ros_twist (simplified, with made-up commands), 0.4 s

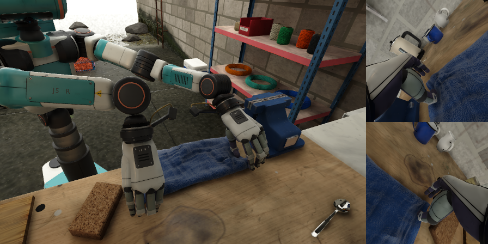R 718 -141 183, -14 -3 -99, 82 -56 -10, 49, tips 15 16 122, 21 80 123, 4 79 123, -13 79 120, -27 81 107. L 863 84 186, 37 -4 -93, -78 53 -33, 51, tips 15 -14 119, 21 -79 123, 4 -79 123, -12 -80 120, -28 -81 107. Camera 915 -318 566, -44 69 -58, 84 55 2

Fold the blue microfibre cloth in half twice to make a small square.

right_twist: {linear: {x: 0.003, y: 0.008, z: 0.078}, angular: {x: -0.01, y: -0.02, z: 0.11}}
right_gripper: {position: 0.049}
right_thumb: {thumb_x: 0.000, thumb_y: 0.000, thumb_z: 0.000}
right_index: {index_x: 0.000, index_y: 0.000, index_z: 0.000}
right_middle: {middle_x: 0.000, middle_y: 0.000, middle_z: 0.000}
right_ring: {ring_x: 0.000, ring_y: 0.000, ring_z: 0.000}
right_little: {little_x: 0.000, little_y: 0.000, little_z: 0.000}
left_twist: {linear: {x: -0.033, y: 0.019, z: 0.078}, angular: {x: 0.01, y: 0.02, z: 0.00}}
left_gripper: {position: 0.052}
left_thumb: {thumb_x: -0.003, thumb_y: -0.008, thumb_z: 0.004}
left_index: {index_x: 0.000, index_y: 0.000, index_z: 0.000}
left_middle: {middle_x: 0.000, middle_y: 0.000, middle_z: 0.000}
left_ring: {ring_x: 0.000, ring_y: 0.000, ring_z: 0.000}
left_little: {little_x: 0.000, little_y: 0.000, little_z: 0.000}
